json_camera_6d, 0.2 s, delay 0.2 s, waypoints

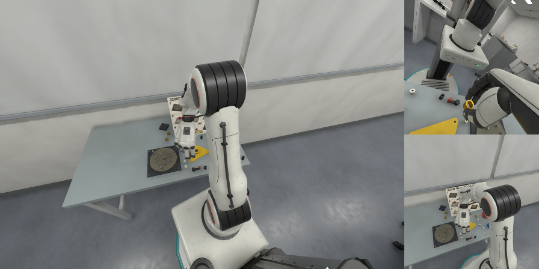R -59 103 783, 0 66 75, -11 75 -66, 19, tips 21 46 176, 34 87 178, 9 86 178, -14 60 80, -31 59 73. Camera 804, 0 -64 -77
{"arm": {"position": [-0.059, 0.103, 0.783], "rotation": [0.994, 0.081, -0.076, -0.111, 0.747, -0.655], "gripper": 0.019, "thumb": [0.021, 0.046, 0.176], "index": [0.034, 0.087, 0.178], "middle": [0.009, 0.086, 0.178], "ring": [-0.014, 0.060, 0.080], "little": [-0.031, 0.059, 0.073]}}

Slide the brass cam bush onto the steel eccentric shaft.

{"arm": {"position": [-0.152, 0.090, 0.786], "rotation": [0.988, 0.122, -0.098, -0.156, 0.742, -0.652], "gripper": 0.005, "thumb": [0.022, 0.056, 0.174], "index": [0.033, 0.083, 0.177], "middle": [0.009, 0.082, 0.176], "ring": [-0.015, 0.061, 0.080], "little": [-0.031, 0.060, 0.072]}}
